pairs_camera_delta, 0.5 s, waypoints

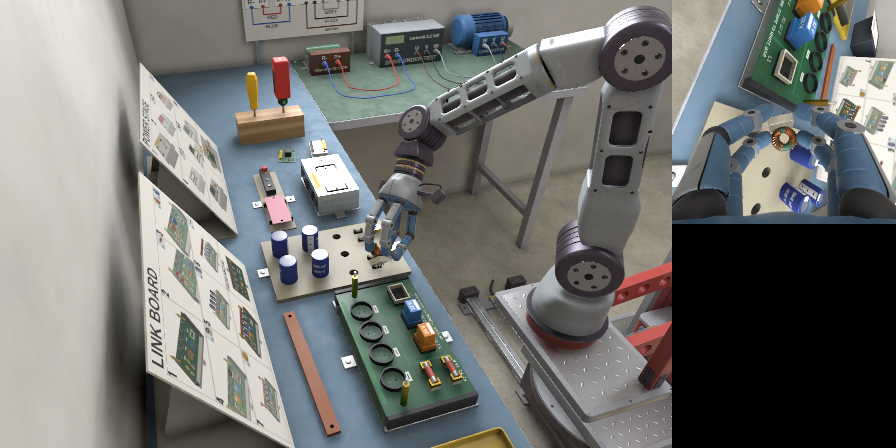R 94 49 986, -31 95 -9, -55 -26 -80, 24, tips 18 -20 147, 18 20 147, -18 22 147, -18 -23 148. Base. Camera 715, 0 -79 -62

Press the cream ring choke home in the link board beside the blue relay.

position x=+29 y=+24 z=-52 rotation rx=+29.4 ry=-37.2 rz=+7.8 grip=+1 thumb thumb_x=+0 thumb_y=-1 thumb_z=+0 index index_x=+0 index_y=+0 index_z=+0 middle middle_x=+0 middle_y=-8 middle_z=-3 ring ring_x=+0 ring_y=+9 ring_z=-3 | base forward=+0 left=+0 turn_left=+0.0
